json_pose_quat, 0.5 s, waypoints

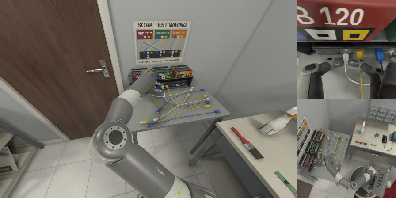R 687 410 47, 59 22 -78, 40 -92 4, 10, tips 0 -19 157, 30 126 155, 0 14 160, -30 125 157. Base. Head 17 41. Camera 36 206 558, 71 20 -67, 28 -96 1
{"arm": {"position": [0.687, 0.410, 0.047], "rotation": [0.051, -0.921, -0.198, -0.331], "gripper": 0.010, "thumb": [0.000, -0.019, 0.157], "index": [0.030, 0.126, 0.155], "middle": [0.000, 0.014, 0.160], "ring": [-0.030, 0.125, 0.157]}, "base": [0.000, 0.000, 0.000], "head": [0.289, 0.721]}

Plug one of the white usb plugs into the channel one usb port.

{"arm": {"position": [0.697, 0.415, 0.045], "rotation": [0.053, -0.921, -0.200, -0.331], "gripper": 0.000, "thumb": [0.000, -0.012, 0.152], "index": [0.030, 0.126, 0.156], "middle": [0.000, 0.004, 0.150], "ring": [-0.030, 0.125, 0.156]}}
